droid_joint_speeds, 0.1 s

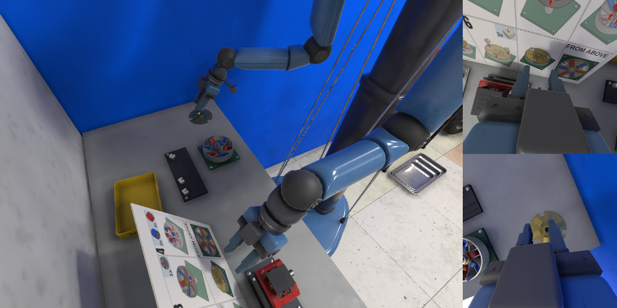R joints 22 -11 103 4 -60 -10, 458 -358 79, 51 -15 -85, -23 -97 4, 34. L joints 5 3 94 0 -59 0, 591 261 125, 61 6 -79, 9 -100 -1, 40. Torso joints 845. Base. Camera 681 405 681, -29 -58 -76, -90 43 1

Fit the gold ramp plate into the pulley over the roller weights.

[-0.02, -0.02, -0.32, -0.25, 0.49, 0.56, 0.64, 0.00, 0.01, -0.01, 0.00, 0.00, 0.00, 0.58, 0.000, 0.000, 0.000, 0.00]
